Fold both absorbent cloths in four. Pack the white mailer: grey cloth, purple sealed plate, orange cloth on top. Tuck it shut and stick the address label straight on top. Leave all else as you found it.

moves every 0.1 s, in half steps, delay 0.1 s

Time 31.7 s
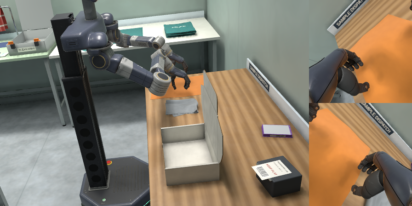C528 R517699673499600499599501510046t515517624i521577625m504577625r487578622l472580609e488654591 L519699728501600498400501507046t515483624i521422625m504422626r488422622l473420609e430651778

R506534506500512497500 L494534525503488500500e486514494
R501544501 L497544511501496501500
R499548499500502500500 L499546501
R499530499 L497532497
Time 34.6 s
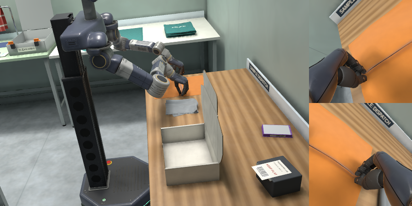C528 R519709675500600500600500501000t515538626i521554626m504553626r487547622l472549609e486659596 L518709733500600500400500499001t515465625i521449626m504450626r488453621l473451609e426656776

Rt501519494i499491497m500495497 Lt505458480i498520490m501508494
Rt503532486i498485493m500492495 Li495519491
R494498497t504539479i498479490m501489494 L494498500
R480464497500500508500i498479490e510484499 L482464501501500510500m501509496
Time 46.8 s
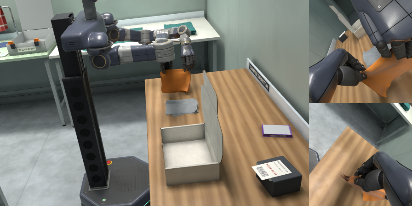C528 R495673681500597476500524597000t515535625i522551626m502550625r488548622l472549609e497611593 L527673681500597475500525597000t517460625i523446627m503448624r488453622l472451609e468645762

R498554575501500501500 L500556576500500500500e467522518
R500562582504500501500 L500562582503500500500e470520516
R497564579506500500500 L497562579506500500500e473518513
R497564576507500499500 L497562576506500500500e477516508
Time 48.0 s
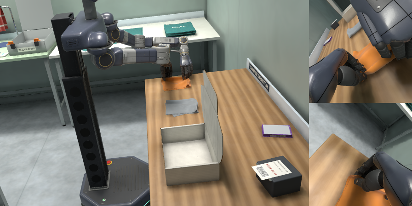C528 R495707727499598482500518598000t515535625i522551626m502550626r488548622l472549609e491634635 L528707727500598482500518598000t517460625i523446627m503448624r488453622l472451609e456653767

R499500499t500489500i499517500m501514500r500519501l500520501 L499498499t498515499i499486499m501485501r499476502l500481500
Rt500485500i499517500m501518500r501514500l501514500 Lt498519500i500484499m500485501r501484499
Rt500485501i500513499r501507499l501507499 Lt498517501m500490501r501490499l501493499
R499498499t500494500i500505499m500506500r500506499l501505499 Lt499507501i500495500l501494499
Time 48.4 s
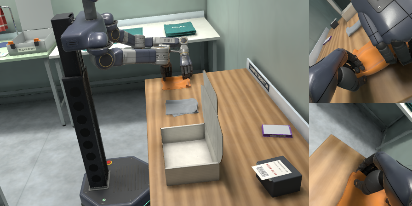C528 R495708728500598482500518598027t515526624i521568626m504567625r488566622l472569610e491634636 L528708728500598482500518598027t515474624i521431625m504432625r487431622l472432610e456653767

Rt500499500m500501500 Lt500501500m500499500
Ri500499500 Li500501500
Ri500499500
hold
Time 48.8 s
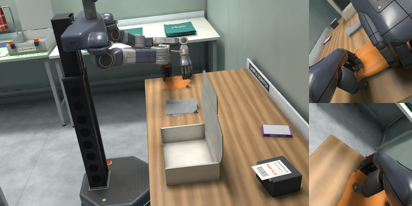C528 R495708728500598483500517598032t515523624i521570625m504570625r488571622l472573609e491634636 L528708728500598482500518598032t515477624i521430625m504429625r488429622l473427609e456653767

hold
R499456496t500493500i500507500m500507500r500507500l500507500 L497456497t500507500i500493500m500493500r500493499l500493500
R501418487501504499500t500495500i500505500m500505500r500505500l500505500 L497418497500498500500t500505500i500495500m500495500r500495499l500495500
R507426465503516497500t500490500i500510500m500510500r500510500l500510500 L494428494503486500500t500510500i500490500m500490500r500490500l500490500
R510458442501528499500e526460441 L490458487503472503500e469490523
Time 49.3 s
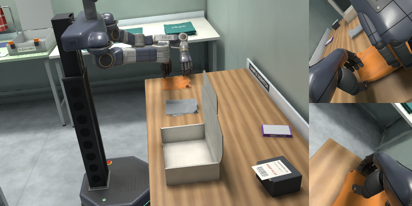C528 R495699727500599483501517599041t515519624i521575625m504575625r488575622l472578609e492630634 L528699729500598482499518598042t515481624i521425625m504425625r488424621l473422609e455650769

R516478428501534499500e523462429 L489478486503464503500t500506500r500495500
R519488422503536497500i500502500r500502500e519468422 L489486486503462503500
R519490419503538497500e514472426 L489490486503462503500
R519488419503538497500e509476429 L487490484503464503500
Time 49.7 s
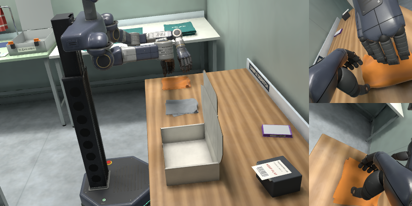C528 R498693713499599485525515596055t515512624i521582625m504582625r487582622l472584609e497622619 L526693726502599485475515596056t515488624i521418625m504418625r488417622l473415609e446650774

R517492418503536497500e504480431 L486490486503464503500
R517490418503536497500e500478432 L487488487503462503500e467500510
R517492418503538497500e496482436 L489490486503462503500
R519490419503538497500e493488434 L489490486503462503500
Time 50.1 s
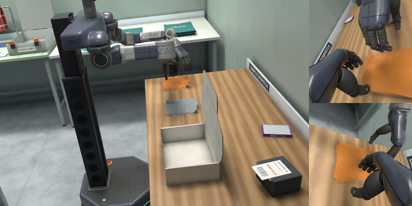C528 R503691693497599489554511584055t515512624i521582625m504582625r487583622l472584609e498616599 L523691723503599489446511583056t515489624i521418625m504418625r488417621l473415609e436651777

R520488421503538497500e490488436 L489486486503462503500
R519490419501536499500e487490439 L487488484503462503500
R517490418501536499500e485492439 L487490484504464504500
R517490418503538497500e482494439 L489490486504464504500
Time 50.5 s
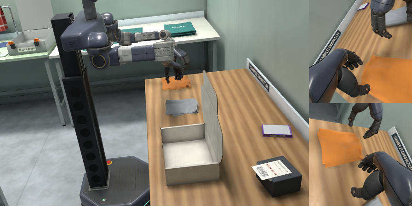C528 R507689678497600492573508568055t515512624i521582625m504582625r487583622l472584609e496614588 L521689721504600492426508567056t515489624i521418625m504418625r488417621l473415609e433648779

R517492418503538497500e479494445 L489490486503462503500
R519490419501536496500e476492442 L489488486503462503500
R517490421501536496500e475492446 L489488486503462503500
R517490421503536497500e472494446 L489488486503462503500
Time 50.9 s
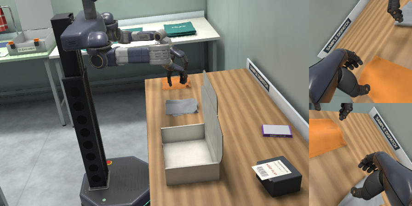C528 R511687661497600496589504545055t515512624i521582625m504582625r487583622l472584609e491612575 L519687718503600496410505544056t515489624i521418625m504418625r488417621l473415609e432646780

R519490419503538497500e470494448 L489490486503462503500
R519490419503538497500e469494452 L487490484503462503500
R517490421503536497500e466494452 L489490486504462504500
R516492425503534497500e468496459 L490490487504464504500
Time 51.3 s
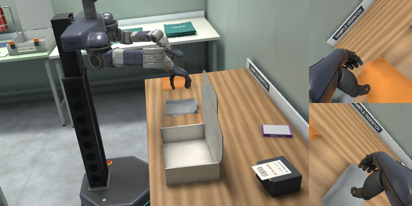C528 R516685643499600499598501517055t515512624i521582625m504582625r487583622l472584609e484611563 L517685716502600498401502517056t515489624i521418625m504418625r488417621l473415609e437647778

R510496453500522497500 L494494492501478501500
R501498484
hold
hold
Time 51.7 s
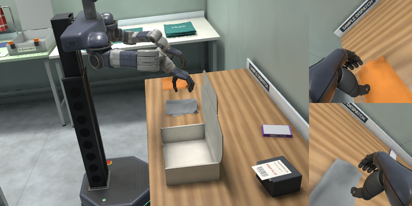C528 R518684633501600500600499501055t515512624i521582625m504582625r487583622l472584609e480610557 L516684714501600500400501500056t515489624i521418625m504418625r488417621l473415609e442648776

L497498500
R499498499
R501500524 L494496520
R507506569e549516564 L491492557500498500500
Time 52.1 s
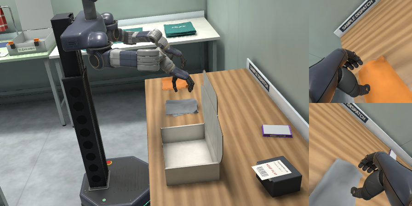C528 R518684633501600500600499501055t515512624i521582625m504582625r487583622l472584609e482611559 L516684714500600500400500500056t515489624i521418625m504418625r488417621l473415609e440647777

R507508603e565518596 L489488585
R508508613e559522602 L487488595
R507508612e548524608 L486488593500498500500
R507510609e538522609 L486488590
